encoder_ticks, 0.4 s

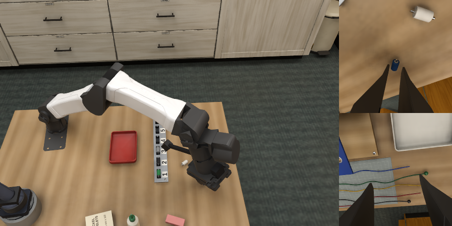R joints 1 23 75 80 91 0, 397 -298 127, 3 -2 -100, 0 100 -2, 75. L joints 33 55 45 61 91 -19, 507 24 23, 26 -16 -95, 78 62 11, 21. Camera 360 -414 822, 8 66 -75, 99 -13 -1
2057,2311,2902,2963,3084,2054,75,2428,2678,2564,2744,3078,1832,21

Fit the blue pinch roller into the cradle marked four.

2057,2311,2902,2963,3084,2054,75,2429,2665,2612,2702,3081,1832,0
